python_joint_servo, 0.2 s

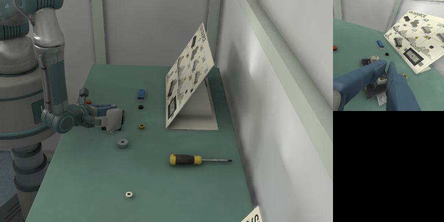R joints 28 58 126 75 69 -11, 414 53 891, 18 92 -34, 98 -15 12, 7. Torso joints 246. Camera 1051 -894 1601, -35 77 -53, 90 43 3
arm.servo_j([0.480, 1.013, 2.197, 1.309, 1.205, -0.200])
arm.gripper.move(0.007)
torso.move(0.246)

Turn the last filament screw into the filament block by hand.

arm.servo_j([0.452, 0.970, 2.208, 1.304, 1.142, -0.102])
